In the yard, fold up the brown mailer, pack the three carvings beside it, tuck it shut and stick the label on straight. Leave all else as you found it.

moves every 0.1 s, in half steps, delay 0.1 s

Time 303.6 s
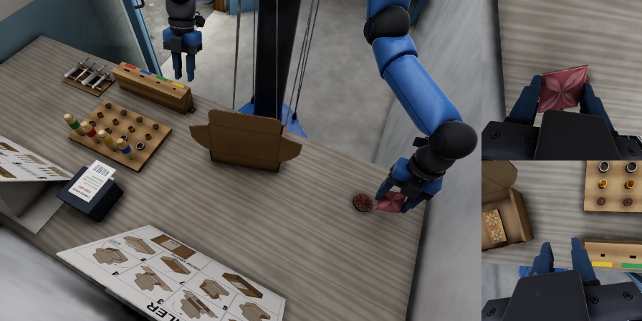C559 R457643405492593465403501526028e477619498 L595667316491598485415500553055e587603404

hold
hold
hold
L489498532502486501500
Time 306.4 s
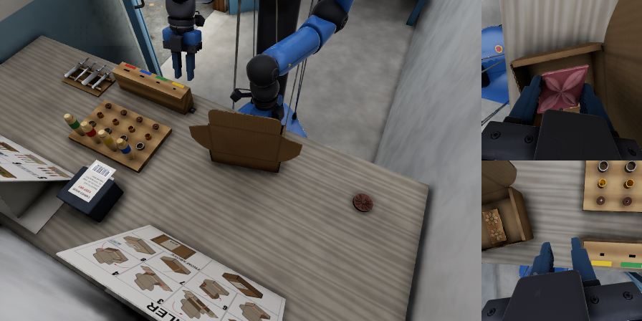C559 R457643405492593465403501526028e476619498 L520670371514598490445500417055e562617438

L498498499
hold
hold
hold
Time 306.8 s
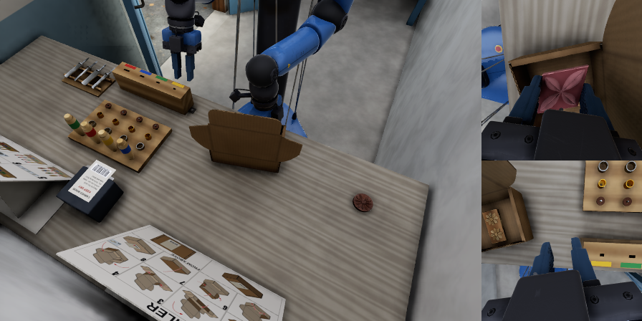C559 R457643405492593465403501526028e476619498 L520670371514598490445500417055e562617438

hold
L499524502
L499546502
L501554503
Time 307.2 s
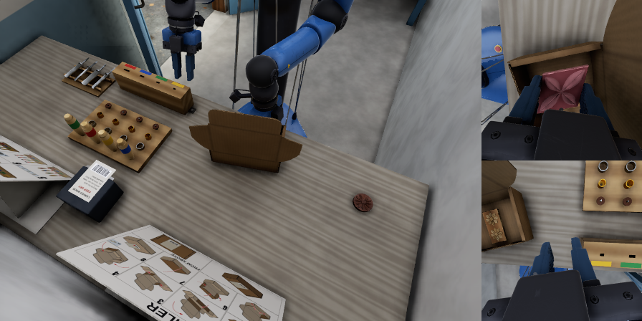C559 R457643405492593465403501526028e476619498 L520672371514598490445500417055e562617438

L501552503
L499552502
L500550500
L500540500
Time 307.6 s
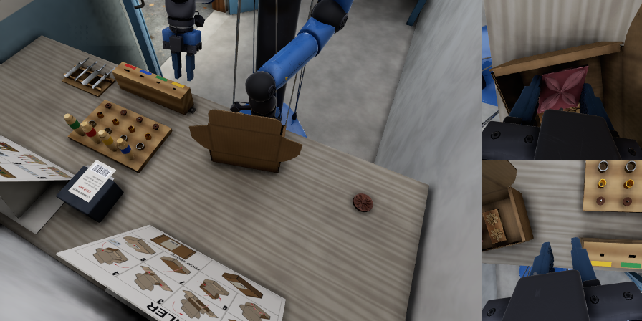C559 R457643405492593465403501526028e476619498 L520684371515598490445500417055e562617438

L500528500
L500516500
L502506501500500500511
hold
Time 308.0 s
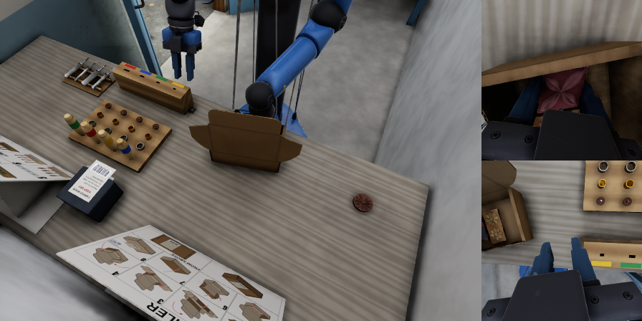C559 R457643405492593465403501526028e476619498 L520691371514598490445500417055e561617437

hold
L499500502
hold
L500500500
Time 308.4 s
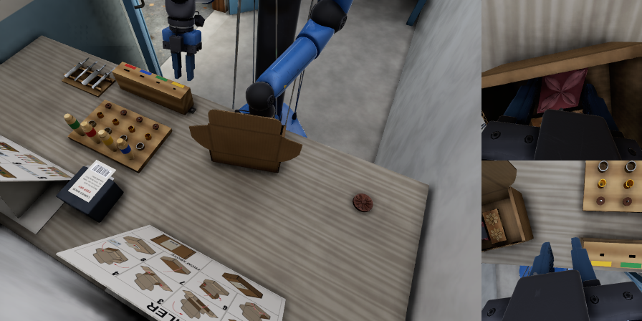C559 R457643405492593465403501526028e476619498 L520692371514598490445500417066e561617437

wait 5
L501500503
hold
hold
hold
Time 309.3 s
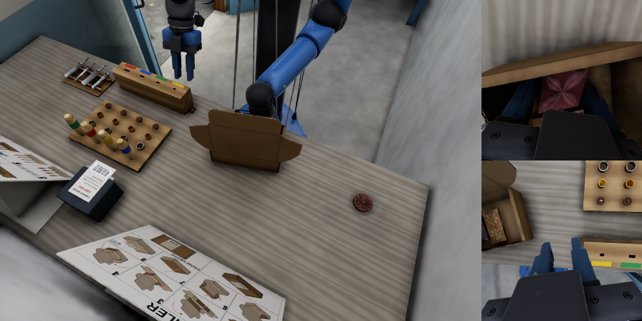C559 R457643405492593465403501526028e476619498 L520692372515598490445500417066e561617437

L500484500
L500466500
L500444500
L500426500
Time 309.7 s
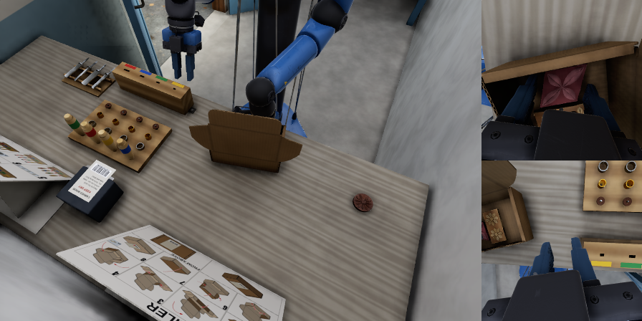C559 R457643405492593465403501526028e476619498 L520687372514598490445500417066e562617438

L501420498
L505426503500502500515
L532454517502514501500
L562486528502526501500
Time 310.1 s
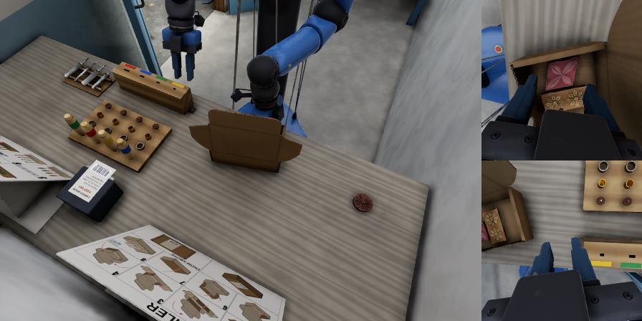C559 R457643405492593465403501526028e476619498 L521670372513599490443499418066e563618439

L590502516502536501500
L607506494504542502500
L609506466504544502500
L604504445503544499500
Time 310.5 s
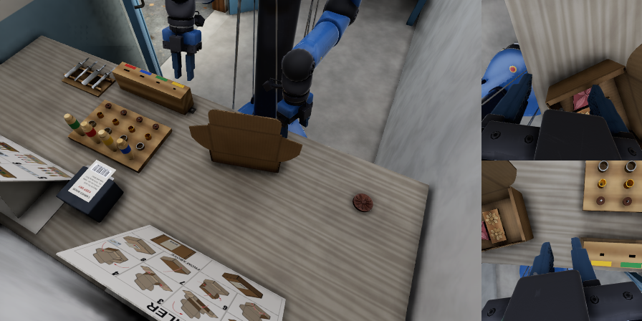C559 R457643405492593465403501526028e476619498 L542670374509599489422500437081e573620449

L599504437500544500500
L598504434498544499500
L599504432498544499500
L598502429498544499500
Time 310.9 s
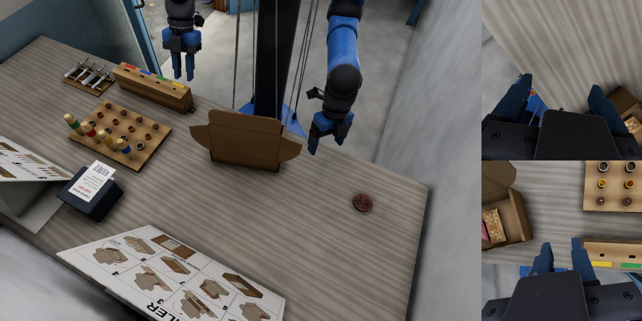C559 R456643405492593465403501526028e476619498 L564671360504599487406499467081e576620447

L592502424498546499500
L583502415498546499500
L565504401496544498500
L548508395496542498500
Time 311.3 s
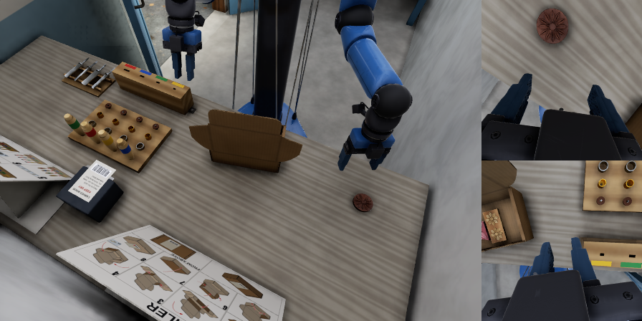C559 R457643405492593465403501526028e476619498 L583672343499599485400499501081e579617433

L532524415496538498500
L518538444496532500500
L508526473496518500500
L502506492
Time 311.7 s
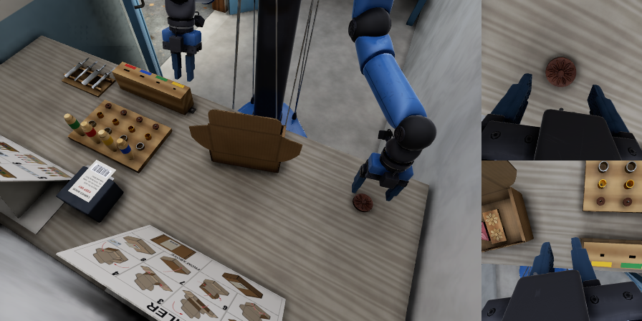C559 R457643405492593465403501526028e476619498 L589678327495599484404499527081e583610416

hold
hold
L498500499
hold
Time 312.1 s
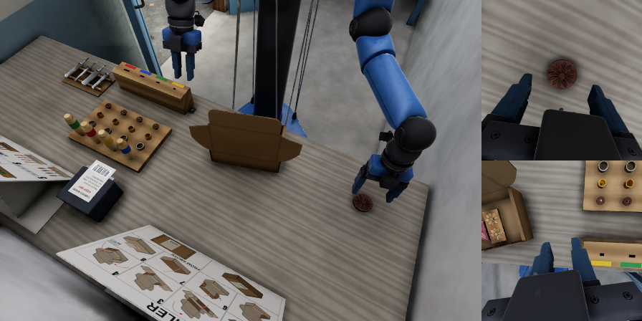C559 R457643405492593465403501526028e476619498 L589678326495598483404500528081e583610415

L499502497
hold
L498500499
hold
hold
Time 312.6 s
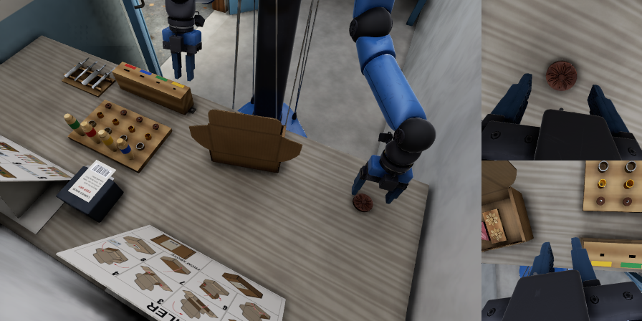C559 R457643405492593465403501526028e476619498 L589679326495598483404500528081e583610415

hold
L499518497500500500497
L499536497
L498542499
L498542499
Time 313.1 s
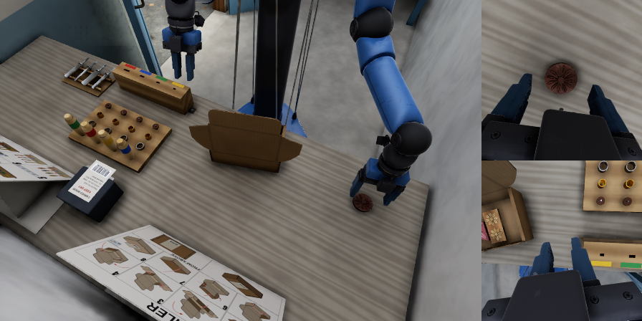C559 R457643405492593465403501526028e476619498 L589683325495598483404500528078e583609413

L498538499
L498528499500500500493
L500518500
L500510500
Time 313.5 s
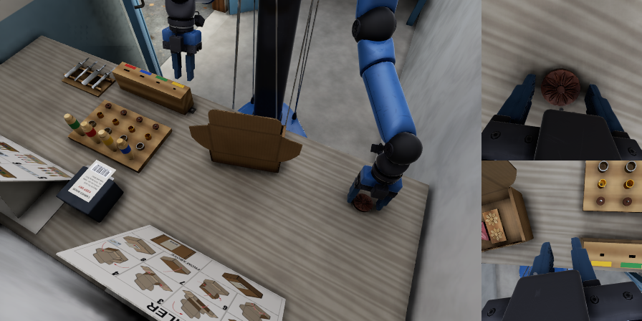C559 R457643405492593465403501526028e476619498 L588691325495598484404499528071e583607410

hold
hold
L500498500500500500460
L500500500500500500460
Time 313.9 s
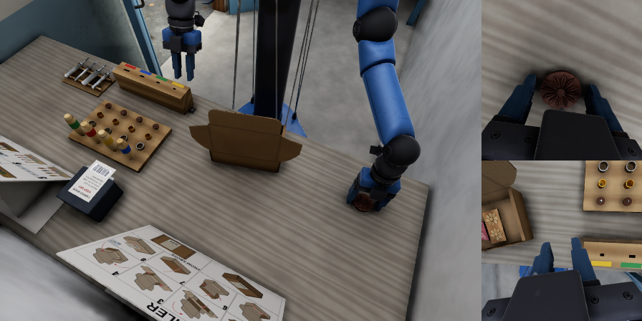C559 R457643405492593465403501526028e476619498 L588693325495598483404499528071e583607409

L500500500500500500460
L500500500500500500490
L500500500500500500490
L500500500500500500490
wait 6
L501498503
hold
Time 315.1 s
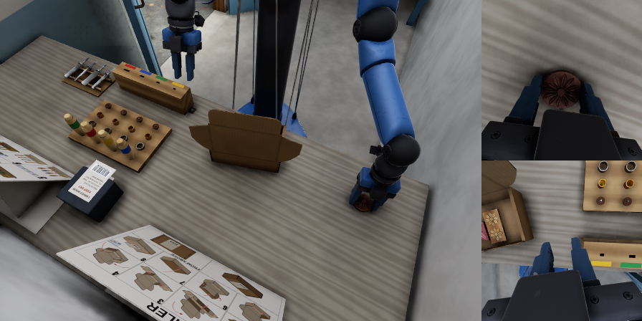C559 R457643405492593465403501526028e476619498 L588692325495598483404500528055e583607409

hold
hold
L500488500
L500474500
L502458501
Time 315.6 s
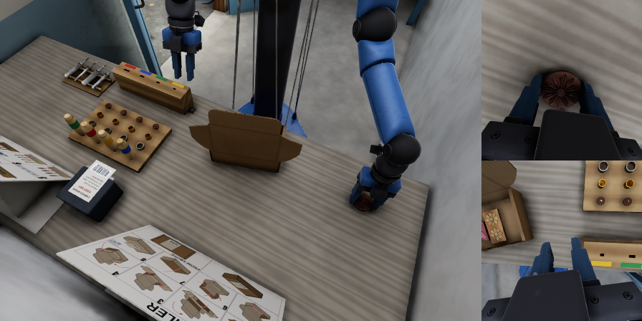C559 R457643405492593465403501526028e476619498 L588691325495598483404500528055e583607410

L499446506500502500500
L486446529501510498500
L468456558503518499500
L456458579503526499500
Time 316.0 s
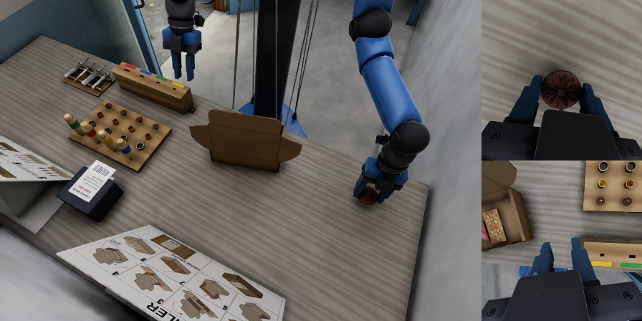C559 R457643405492593465403501526028e476619498 L587681328495598484405500531055e582611416

L446454589503530499500
L429462588503530499500
L415474579503532499500
L405486570502532501500
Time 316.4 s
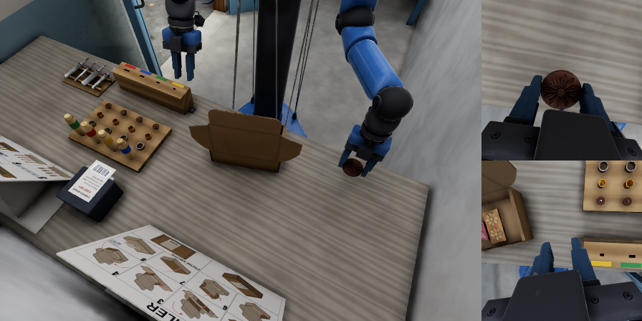C559 R457643405492593465403501526028e476619498 L575671346493599486413501550055e578618434

L396494563502532501500
L392498559502532501500
L393500557504532502500
L393500557502532501500
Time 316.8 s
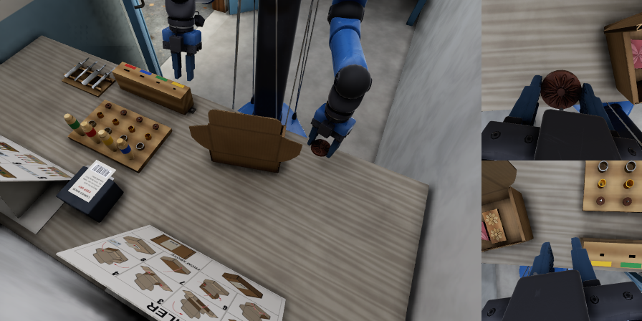C559 R457643405492593465403501526028e476619498 L553669360491599489428501569055e576620445

L390500558501532503500
L391500556501532503500
L392500555501532503500
L389500551501532503500
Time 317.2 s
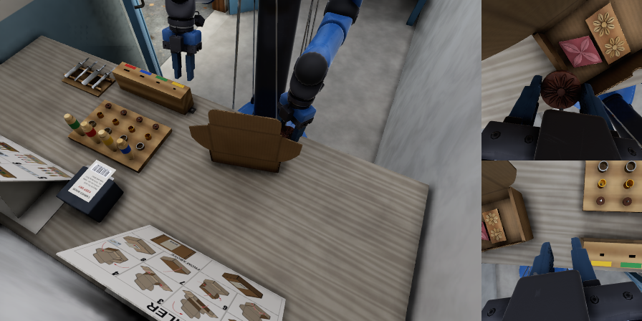C559 R457643405492593465403501526028e476619498 L530669373488599492446500584055e573620448

L386498543501530503500
L382494519500532504500
L385494494500532504500
L405504481501528503500
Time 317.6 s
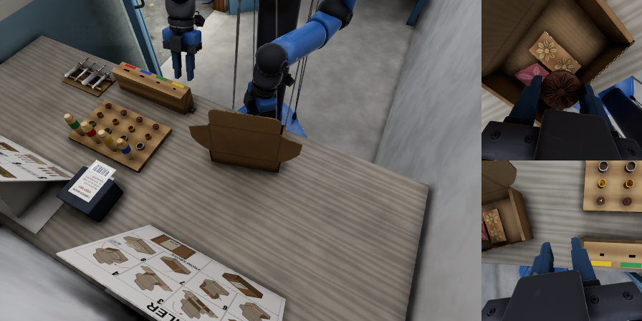C559 R457643405491593465403501526028e476619498 L506668381485599495468500595055e567619444

L432516481499522502500
L462512486499512502500
L488504497499504502500
hold
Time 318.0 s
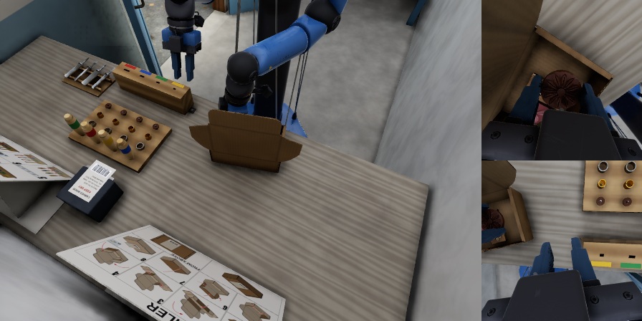C559 R456643405492593465403501526028e476619498 L490670377484599498483500599055e556615436

hold
L498522499
L496546498
L498554499
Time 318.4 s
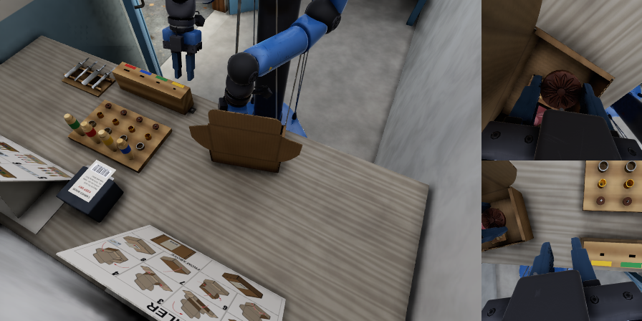C559 R457643405492593465403501526028e476619498 L490672378483599497483500599055e556615436

L498552499
L500552500
L500550500500498500500
L500540500
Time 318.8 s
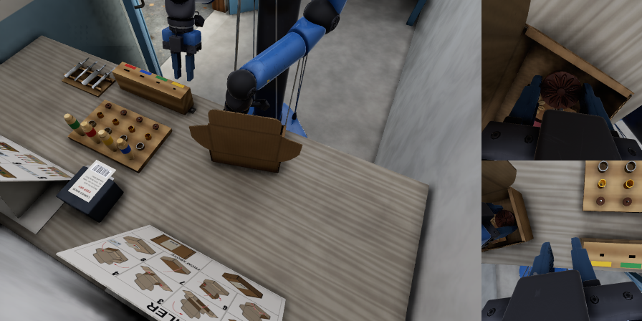C559 R457643405492593465403501526028e476619498 L490684377483599498484500599055e555615435

L500528500
L500516500
L500506500499500502511
L500502500
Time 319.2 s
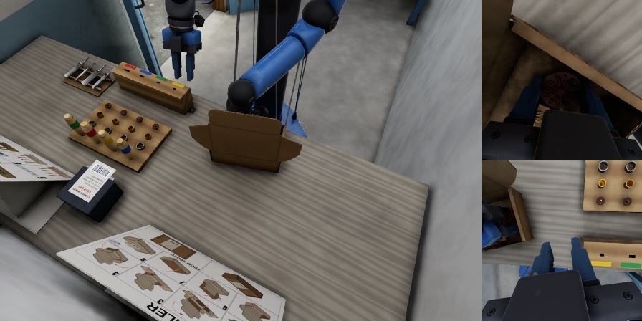C559 R457643405492593465403501526028e476619498 L490691377483599498483500598055e554614434

hold
hold
hold
hold
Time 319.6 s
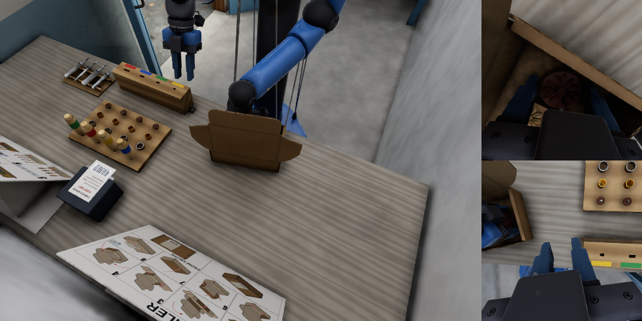C559 R457643405492593465403501526028e476619498 L490692377482598497483500598066e555614434

L500484500
L500466500
L500444500
L499428502
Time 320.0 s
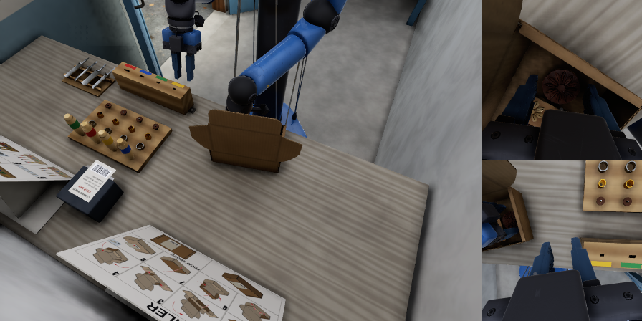C559 R457643405492593465403501526028e476619498 L490687377482598497483500598066e555615434

L501420503
R501500498500496500506 L506424501501502498468
R504498482505482504500 L532440498499508497500
R507494463509464509500 L563456494496516498500
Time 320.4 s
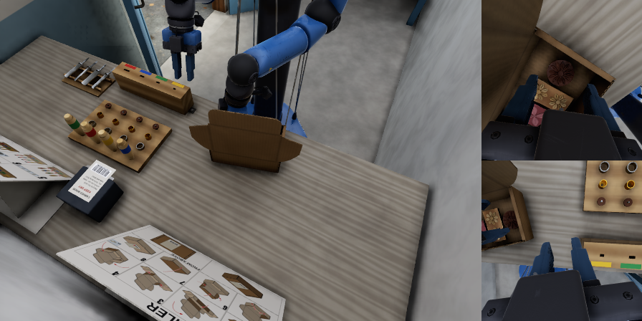C559 R457643405492593465403500523028e476619498 L491670377483598497484500599066e557615436

R512492448513448511500 L590460492496522498500
R515492441515438511500 L604456490495526497500
R516492439512436512500 L609452490495528497500
R513492440511436510500 L608450487495526496500
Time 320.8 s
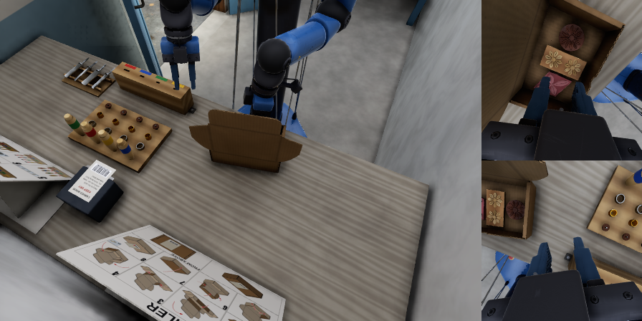C559 R459642393497596472402492481034e473621483 L511660375483598496501504600034e565618441

R513492440510434507500 L593448469495524496500
R513492440508434506500 L576446443495522496500
R511492439508434506500 L559444419497514496500
R512492437506434505500 L542448407
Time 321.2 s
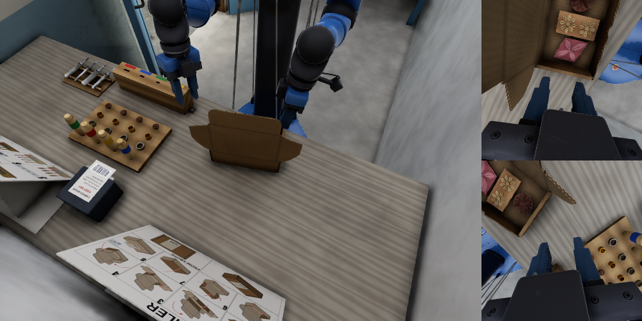C559 R462640380504598479424489436034e471619464 L530648367484599495518508598034e570618439

R514494438505434504500 L532464415
R514496443505436503500 L525482434
R510504456504442502500 L515494465
R508510470500452500500
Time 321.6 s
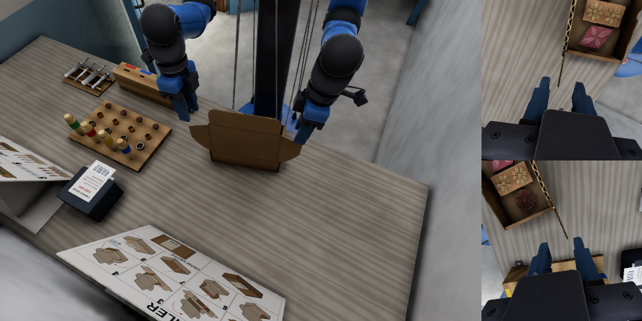C559 R465640366510599487464492407034e469614448 L536641350485599496519507598034e567614424

R504508487500472500500
R501502498500492500500
hold
hold
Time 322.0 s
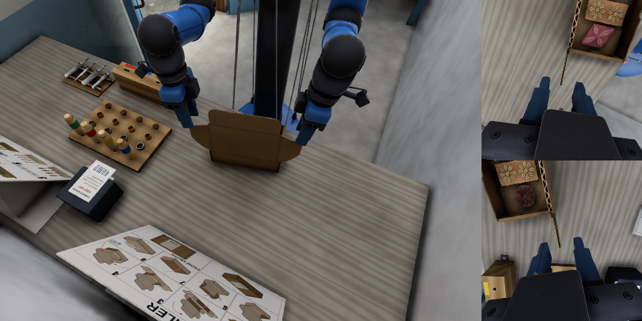C559 R466641363512599490481492402034e468612443 L536641350485599495519508598034e567613423

hold
hold
hold
R499498502
hold
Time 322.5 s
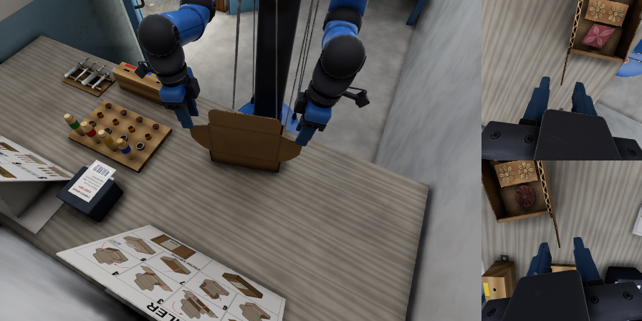C559 R466641363512599490481492402034e468612443 L536641350485599495519508598034e567613423

hold
hold
R500512504505500498500 L499510502503500499500
R501524507510502498500 L501524503507502499500
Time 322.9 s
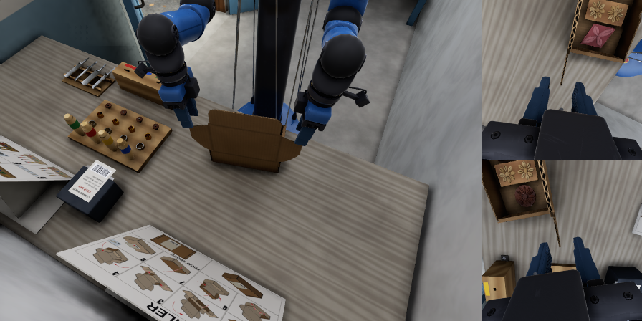C559 R466641363512599490481492402034e468612443 L536642350485599495519507598034e567613423

R500536504510502498500 L499538502510502498500
R502544501510500498492 L500546500510500498492
R500544500 L500542500507500499500
R500534500 L502534501
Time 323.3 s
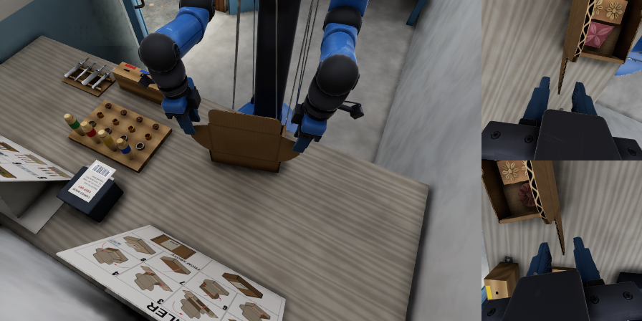C559 R466650364514599498480500402034e468612442 L536650350486599503520500598034e567613422

R501518503 L501518503500500500492
R501504503500500500492 L501504503500498500492
R500498500500500500492 L499498502500500500492
R500498500500500500492 L500500500500500500492
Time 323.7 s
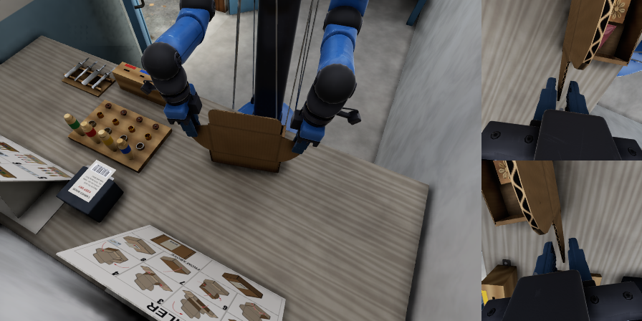C559 R466654364514599498480501402018e468612443 L536654350486599503519499598013e567613423

R500500500500500500492 L500500500500500500495
R500500500500500500495 L500500500500500500496
R500500500500500500496 L500498500500500500497
R500500500500500500497
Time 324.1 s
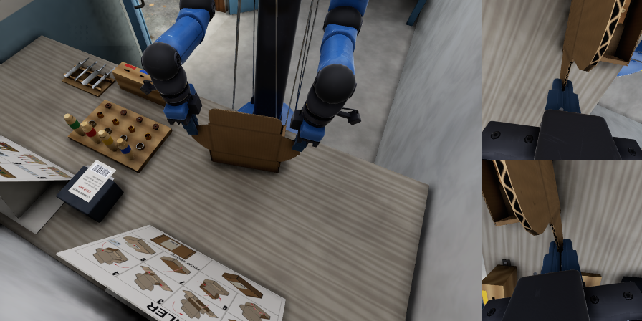C559 R466654364514599498480501402003e468612443 L536654350486599503520499598003e567613423

hold
R499500502500502500500 L499500502500498500497
R501498507500518500497 L501500507500482500500
R505498513500536500500 L502500514500464500500
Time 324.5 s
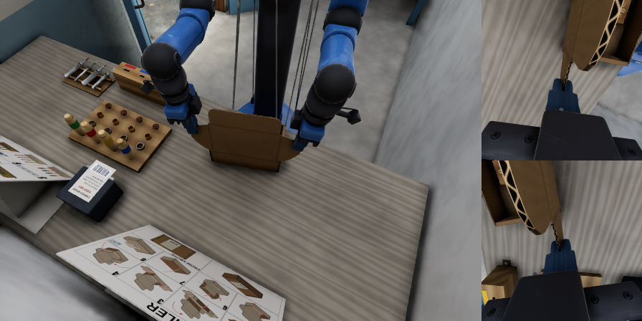C559 R466654364514599498478501403002e468612443 L536654350486599503517499599002e567613423

R508500520499552502500 L500498522500448500500
R512500526500562500500 L498498528500438500500
R518500527500570500500 L492498530500430500500
R522500524500576500500 L488500530500424500500
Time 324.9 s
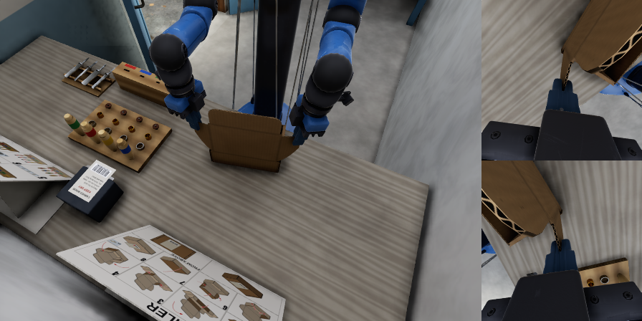C559 R468654369511599492440500420002e469615449 L536654355486599497476500597002e569616429

R526500519500576500500 L484500528500422500500
R528500516500576500500 L481500526500424500500
R530500512500578500500 L476500522502424501500
R531500508500576500500 L473500518502424501500
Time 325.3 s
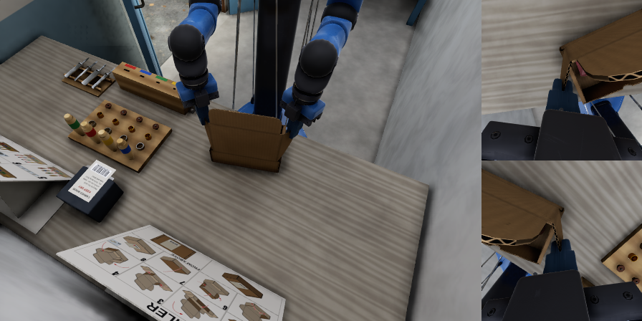C559 R473654373504599487405500468002e472618457 L533654361491599489425500567002e569618437

R530500503500572500500 L473498514502428501500
R528498498500566500500 L472498511502434501500
R524500496500556500500 L477500507500444500500
R520500496500542500500 L483500503500458500500
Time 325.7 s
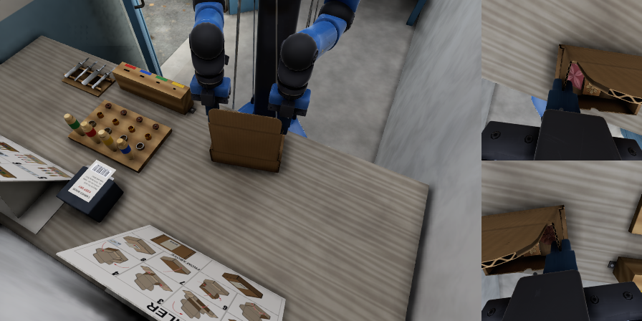C559 R480653373497599487402499521002e475618458 L527654364498599486402500519002e567618438

R510500498500522500500 L488498501502478501500
R502500501500502500500 L497498501502498501500
R492500503500474500500 L509500500500526500500
R480500504500448500500 L521500497500552500500
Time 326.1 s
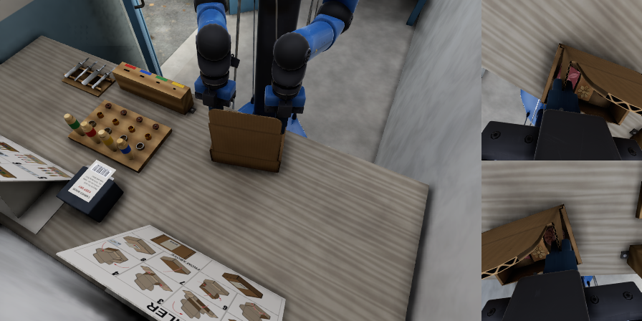C559 R481654373495599487405500531002e476617457 L526654364499599486400500508002e566618438

R474500503500434500500 L525500494500566500500
R473500500500432500524 L525500490500568500524
R475500497500438500500 L521500488500562500500
R480500495500446500500 L517500488500554500500
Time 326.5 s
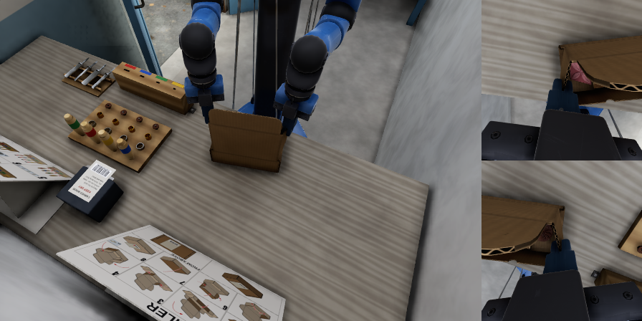C559 R475654373503599487401500484002e473618458 L531654362492599488415500553002e569618438

R488500497500468500500 L510500494500532500500
R494500504 L507498499500510500500
R490498517499494502500 L517498510500506500500
R480498533499488502500 L529498523500510500500
